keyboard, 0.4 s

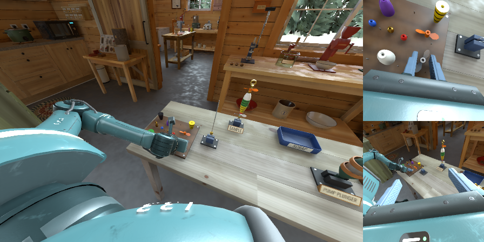R 393 109 0, -44 28 85, 88 -3 47, 110. L -8 452 367, 25 72 65, 94 0 -35, 28. Base. Head 28 41. Camera 473, 0 66 75, 100 0 0

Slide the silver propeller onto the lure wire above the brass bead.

L> x28
